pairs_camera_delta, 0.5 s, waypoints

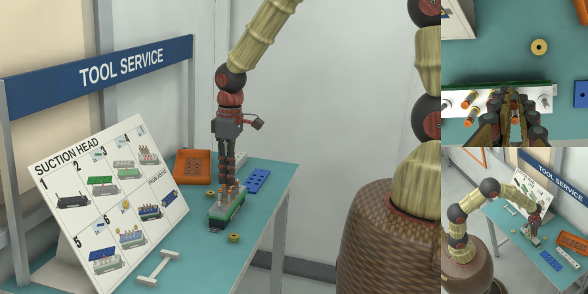R 21 83 1286, -2 94 34, 34 -31 89, 8. Base. Camera 605, 3 -94 -34

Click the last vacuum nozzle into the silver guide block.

position x=+0 y=+15 z=+4 rotation rx=+0.0 ry=-0.2 rz=+0.2 grip=-8 | base forward=+0 left=+0 turn_left=+0.0
